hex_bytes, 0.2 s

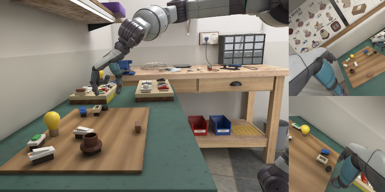R -159 174 809, 2 100 -1, -100 2 -1, 42, tips 22 15 153, 21 100 155, 9 55 92. L 4 -150 418, 0 100 0, 100 0 -7, 119, tips 22 14 152, 30 -130 154, 6 -130 154. Base. Camera 261, -1 24 97, 100 4 0

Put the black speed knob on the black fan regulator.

8A187C8977FB7FF8A3A63800800800800800800800800800800800800800800800000800800800800800800800800800800800800
